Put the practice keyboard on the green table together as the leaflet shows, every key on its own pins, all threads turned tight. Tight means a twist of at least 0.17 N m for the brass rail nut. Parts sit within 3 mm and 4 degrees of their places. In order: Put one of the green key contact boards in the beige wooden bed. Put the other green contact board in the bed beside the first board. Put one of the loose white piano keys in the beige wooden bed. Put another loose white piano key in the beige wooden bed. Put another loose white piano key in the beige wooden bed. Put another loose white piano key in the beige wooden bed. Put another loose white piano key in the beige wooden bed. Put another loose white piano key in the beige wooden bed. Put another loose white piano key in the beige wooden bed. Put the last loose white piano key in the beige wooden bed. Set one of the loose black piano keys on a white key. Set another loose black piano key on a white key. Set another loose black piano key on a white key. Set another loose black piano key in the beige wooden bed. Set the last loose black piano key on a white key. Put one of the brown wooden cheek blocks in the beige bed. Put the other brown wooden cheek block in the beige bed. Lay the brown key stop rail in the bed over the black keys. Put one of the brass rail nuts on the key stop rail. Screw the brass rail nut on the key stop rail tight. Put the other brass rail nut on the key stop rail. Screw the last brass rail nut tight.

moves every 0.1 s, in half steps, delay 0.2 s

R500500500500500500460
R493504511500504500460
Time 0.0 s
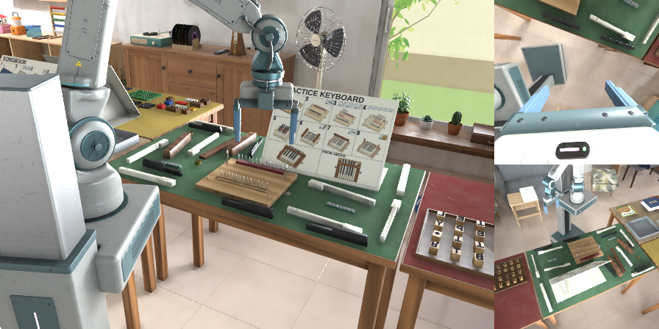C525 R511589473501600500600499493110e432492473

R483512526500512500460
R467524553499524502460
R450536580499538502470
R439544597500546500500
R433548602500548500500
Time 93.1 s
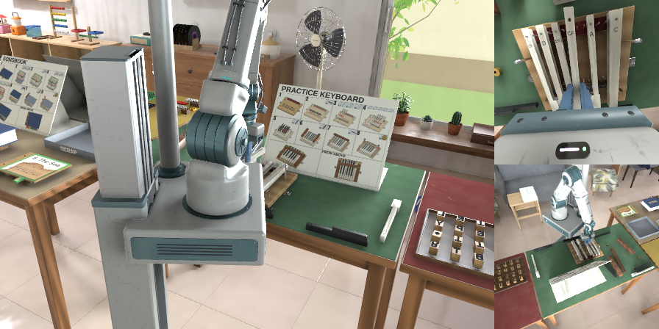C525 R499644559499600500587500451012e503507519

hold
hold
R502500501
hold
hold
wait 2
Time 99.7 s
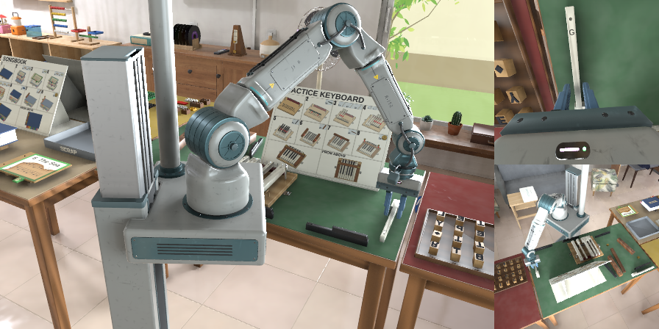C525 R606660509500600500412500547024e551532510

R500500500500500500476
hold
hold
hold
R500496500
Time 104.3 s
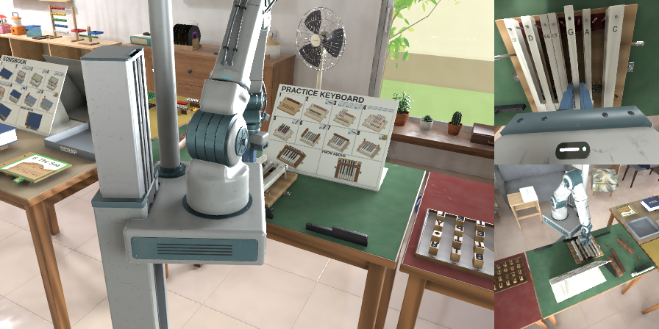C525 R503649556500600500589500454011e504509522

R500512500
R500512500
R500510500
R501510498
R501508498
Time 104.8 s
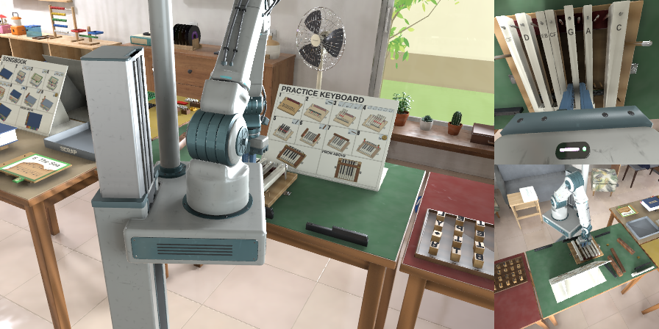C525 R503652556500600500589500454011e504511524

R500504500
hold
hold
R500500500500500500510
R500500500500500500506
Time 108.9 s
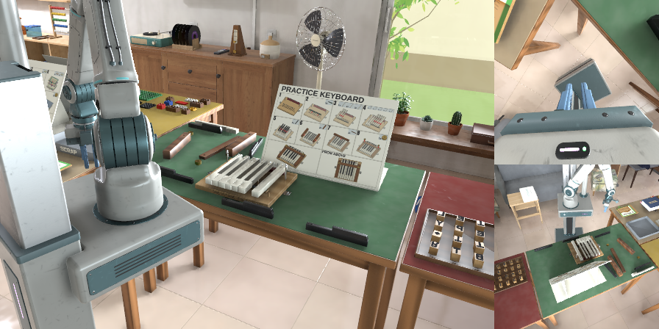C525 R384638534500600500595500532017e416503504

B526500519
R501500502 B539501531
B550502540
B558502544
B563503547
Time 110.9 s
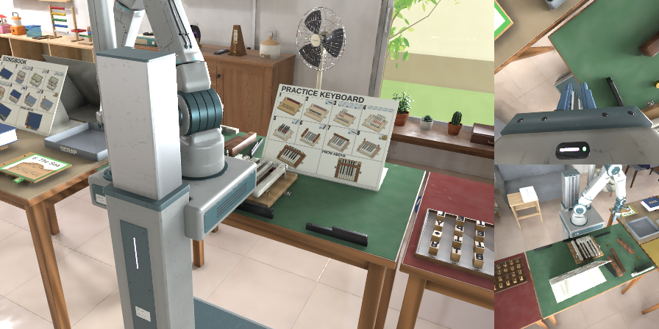C525 R397638568500600500581500558017e437503549

R550504567500492500500
R567506591500490500500
R578506604500488500500
R580506604500488500500
R580506604500488500500
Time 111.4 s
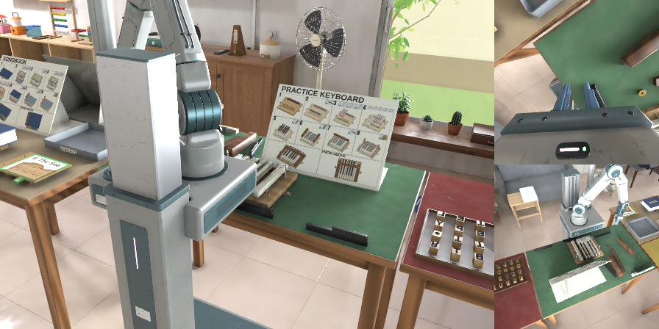C525 R408639584500600500577500563025e446505559

R579506606500488500500
R579506606500488500500
R579506606500488500500
R579506606502488501500
R579506606502488501500
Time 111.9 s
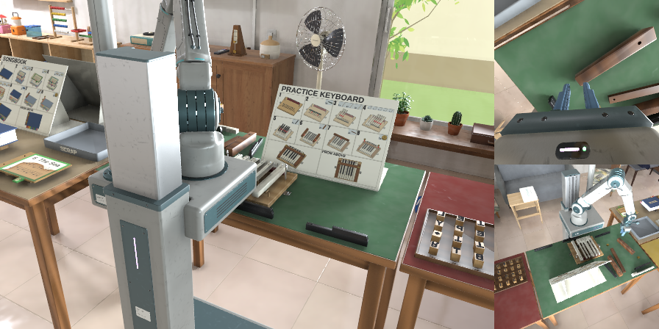C525 R428640612499600499570501572025e461511572

R580506604501488498500
R579506606501488498500
R577508606502488501500
R579506606502488501500
R579506606500488500500
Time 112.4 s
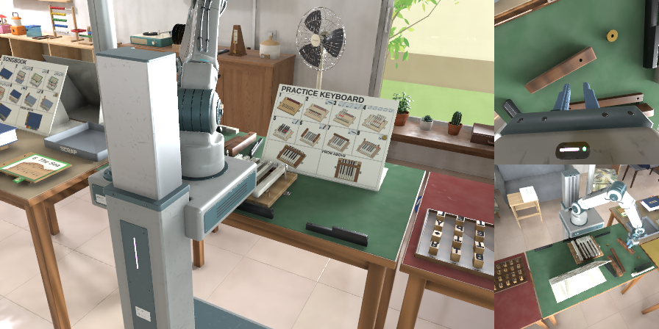C525 R448642640500600500561500579025e475523584

R577506606500488500500
R574508601502488501500
R570510593502488501500
R564512586502490499500
R556516577502492499500
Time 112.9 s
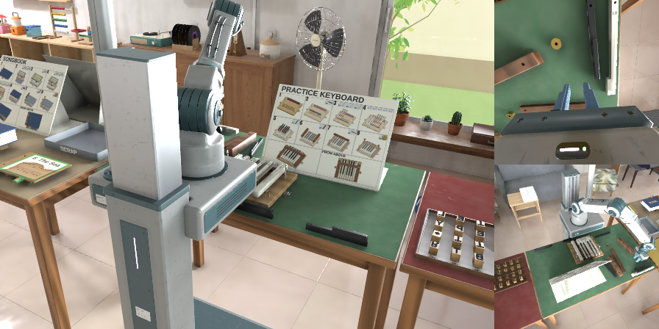C525 R469644670499600499551501586025e485542595

R539522554
R521528530500496500500
R507520512
hold
hold
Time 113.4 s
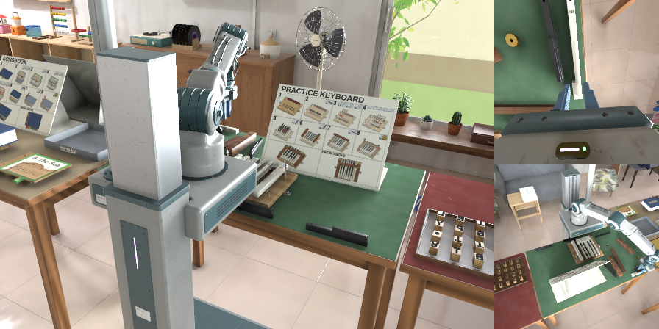C525 R478649682499600499547501588025e486557601

hold
R500500500
hold
hold
R488508507
R475516514
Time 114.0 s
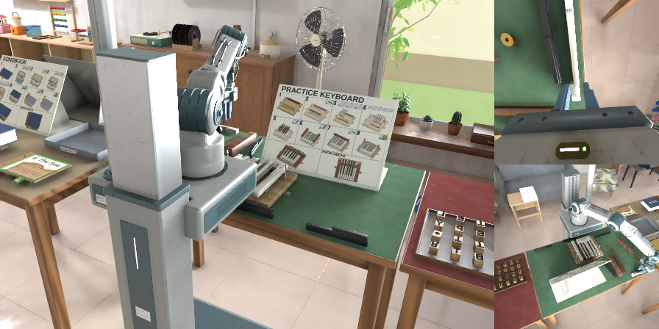C525 R478649682500600500547500588025e486557601

R461530521
R457538522
R469542516
R485534508
R498520501
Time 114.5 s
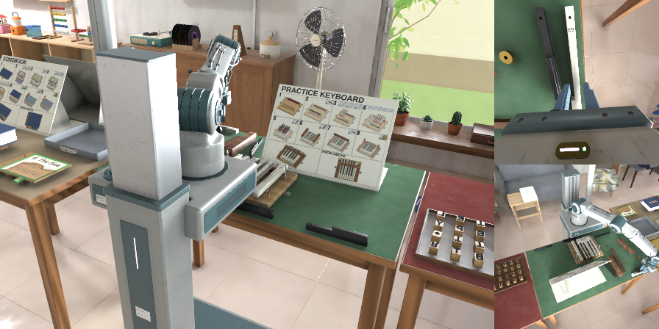C525 R470657686500600499547501588025e479567605

hold
R500500500
hold
R500500500502500501475
hold
hold
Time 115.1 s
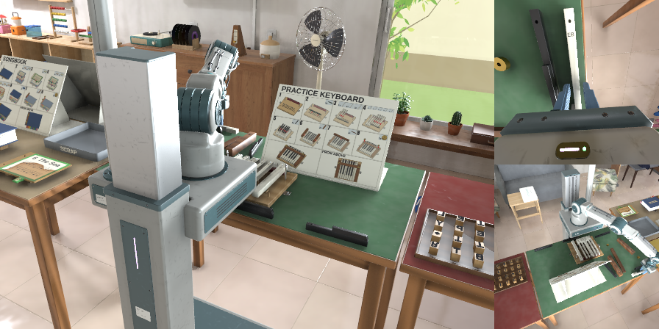C525 R469660687500600500547500588012e479569605

hold
R500496500
R500476500
R500448500
R500414500
R500396500
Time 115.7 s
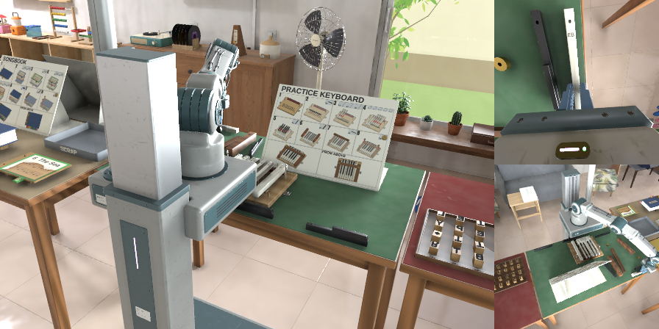C525 R469655687499600500547500588012e479565604

R501404498498500499500
R501430498
R500464500
hold
hold
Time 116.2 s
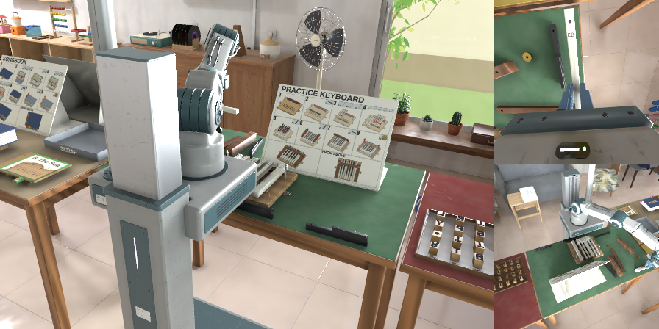C525 R469635687500600500547500588012e479555602

hold
R500498500
B494500496
B484500488
B471501479
B460501471
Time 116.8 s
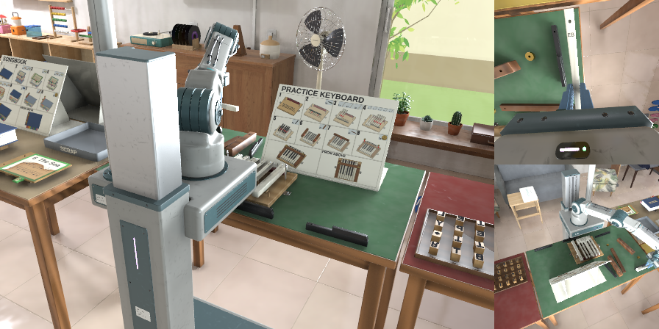C525 R470635686500600499548501588012e479555599

R502498499 B451502464
B443502459
B437503454
R501498498 B432503452
B431503450
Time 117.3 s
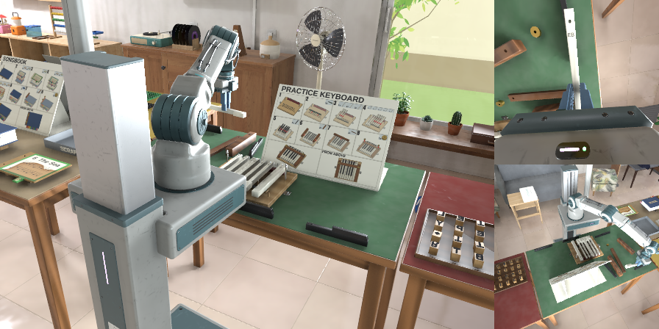C525 R481635662500600500558500581012e479555573

B432503451
R500500500 B435503453
B439503456
B446502462
B456501469
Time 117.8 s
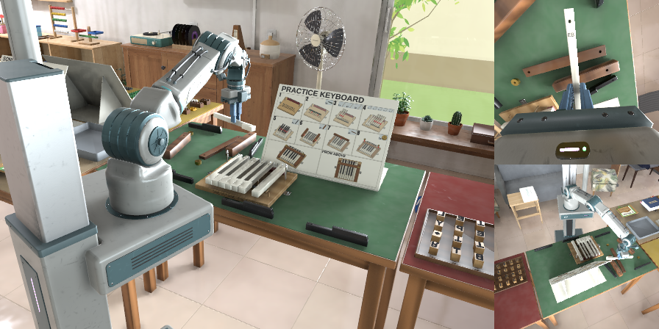C525 R491635626500600500572500570012e474555540

R499502502 B466501477
R499502502 B477501484
R498500501 B489500492
R499500502
hold
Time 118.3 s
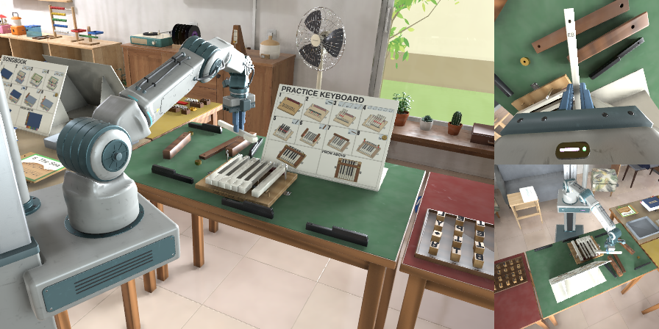C525 R493635607500600500578500563012e469555525

hold
hold
hold
hold
R508500479500512500500 B500500500
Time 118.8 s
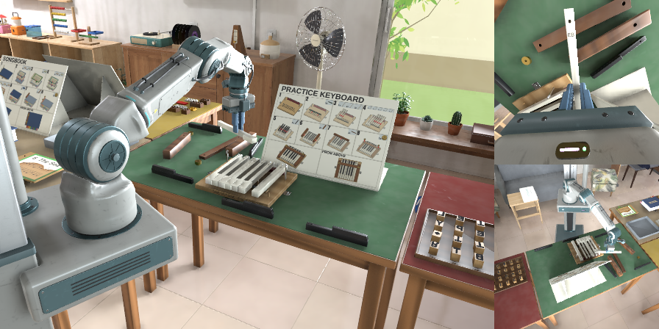C525 R493635607500600500578500563012e469555525

R517502453500526500500
R531506417500546500500
R540508391500564500500
R544510375500572500500
R545510371498574499500
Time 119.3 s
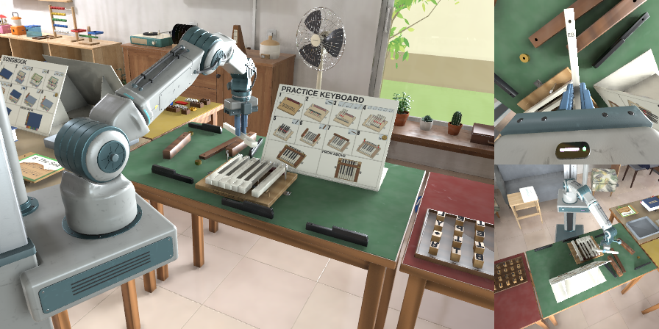C525 R497636596500600500591500542012e473542516

R544512377498570501500
R541512385498566501500
R539514393500562500500
R534516406500556500500
R523524432500540500500
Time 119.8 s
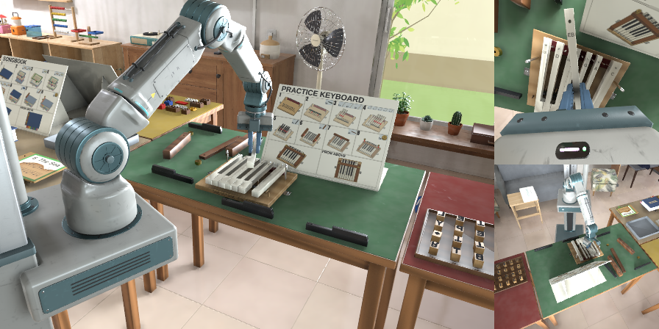C525 R510640562500600500597500475012e476527501

R513530460498524499500
R505526483
R501516496
R501506498
hold
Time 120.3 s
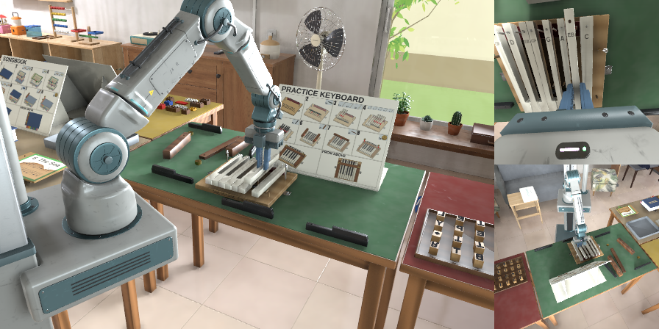C525 R514645552500600500590500456012e478526499

hold
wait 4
R502500499500502500500
R505502497
R505504495500502500500
R505506495500502500500
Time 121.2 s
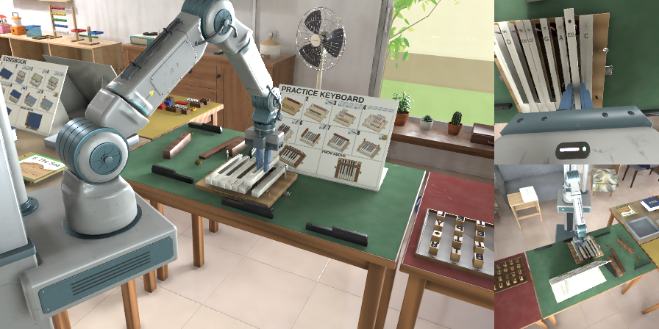C525 R514646551500600500589500455012e478527499

R503508497
R502510501
R500510500
R500510500
R500512500
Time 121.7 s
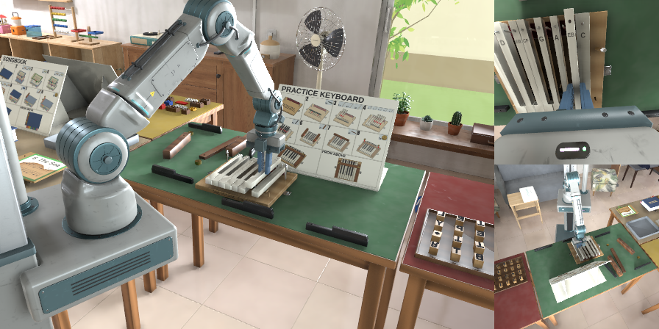C525 R515648551500600500589500454012e479528499

R500512500
R500510500
R500508500
R500508500
hold
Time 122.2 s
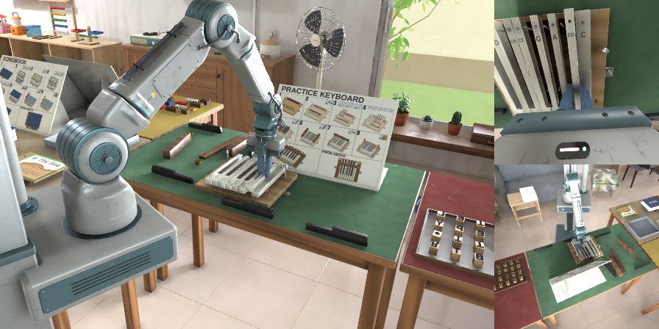C525 R515651551500600500589500455012e480530500

hold
hold
R500500500500500500510
R500500500500500500506
hold
hold
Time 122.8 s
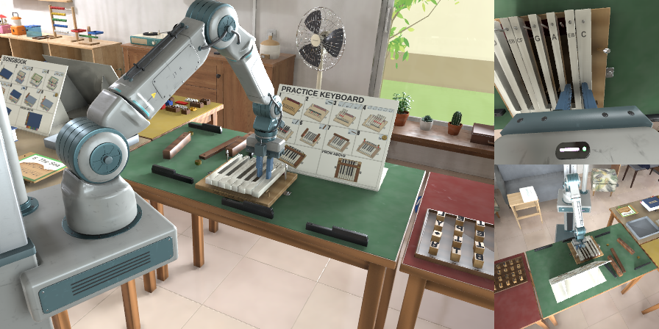C525 R515651551500600500589500455018e480530501

R496488501500502500500
R491470502500506500500
R462460510500520500500
R418464521500544500500
R382474532500564500500
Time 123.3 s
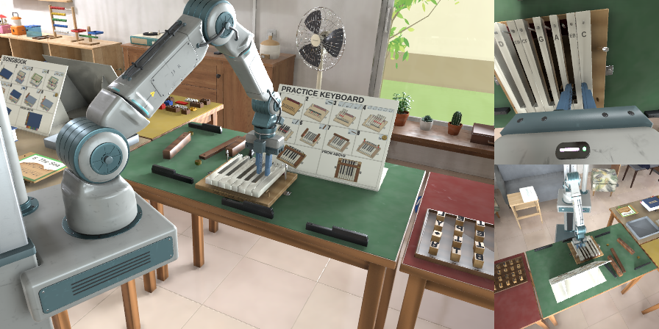C525 R512647551500600500586500449018e476526500

R366484534500574500500
R366494536500576500500
R364498536500574500500
R364500536500574500500
R365498534500576500500
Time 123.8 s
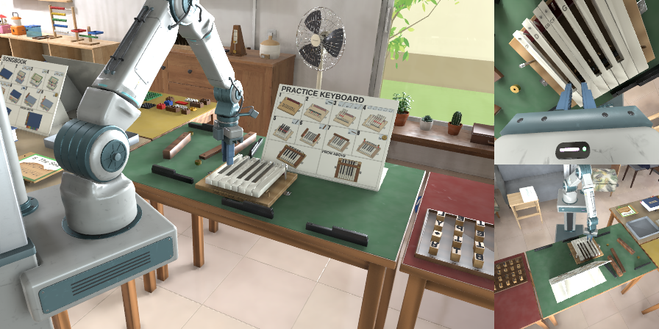C525 R479643560500600500540500408018e452518508

R368500535500574500500
R373500534500570500500
R382504530500566500500
R393508529500560500500
R415516523500548500500
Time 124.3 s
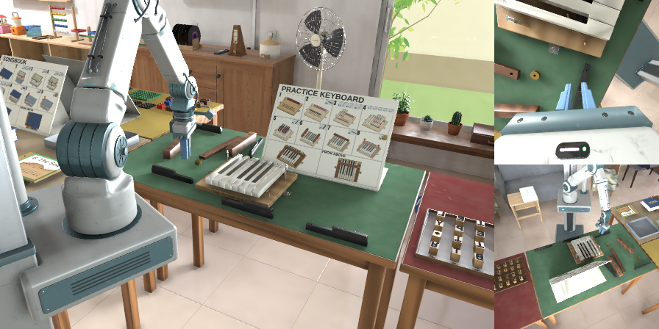C525 R445643568500600500477500403018e427517514

R446524516500530500500
R473524507499516502500
hold
hold
hold
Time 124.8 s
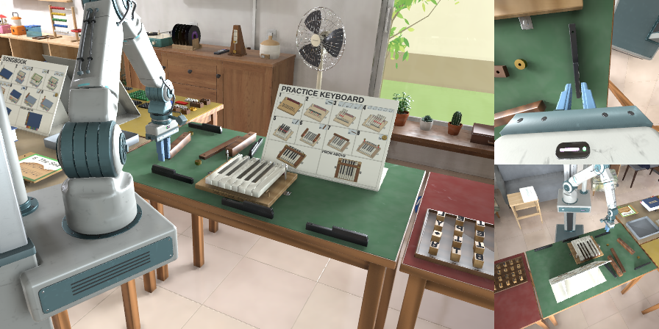C525 R432648572499600500453499412018e417521517

hold
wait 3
R500520500500500500505
R498540499
R498548499
R499542502501498498500
